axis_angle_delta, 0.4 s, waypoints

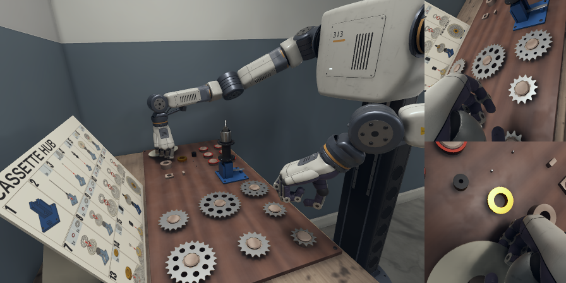R 632 -415 848, 4 -57 -82, -6 82 -57, 18, tips 17 23 106, 17 68 108, 6 44 74, -10 40 66, -22 39 60. L 464 172 902, 0 0 -100, -58 82 0, 10, tips 17 -29 106, 18 -65 107, 6 -43 74, -10 -40 66, -22 -39 59. Base. Camera 790 477 1210, -37 -87 -34, -91 40 -5

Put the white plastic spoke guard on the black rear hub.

right position: 0.0 0.3 0.1; rotation: -0.99 -0.11 0.00 4.6; gripper: 0.9; thumb: 0.1 0.6 0.0; index: 0.1 -0.8 0.0; middle: 0.0 0.0 0.1; ring: 0.0 0.0 0.0; little: 0.0 0.0 0.0
left position: 0.0 0.0 0.0; gripper: 1.0; thumb: 0.0 0.0 -0.1; index: 0.0 0.0 0.0; middle: 0.0 0.0 -0.1; ring: 0.0 0.0 -0.1; little: 0.0 0.0 0.0
base: 0.0 0.0 0.0
